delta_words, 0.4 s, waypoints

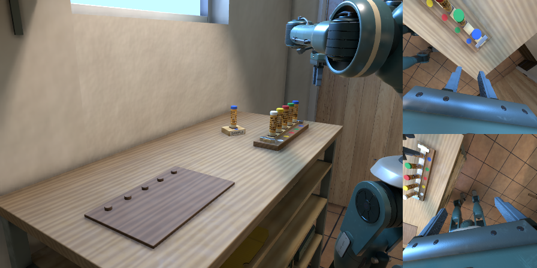R 661 16 1158, 0 100 0, 100 0 9, 110. L 490 179 1337, 1 100 1, 9 -1 100, 38. Base. Camera 392, 0 29 96, 100 0 0

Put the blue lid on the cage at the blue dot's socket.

R right 0 L right 19 up 4 near 2 tipaway 0 B500500500
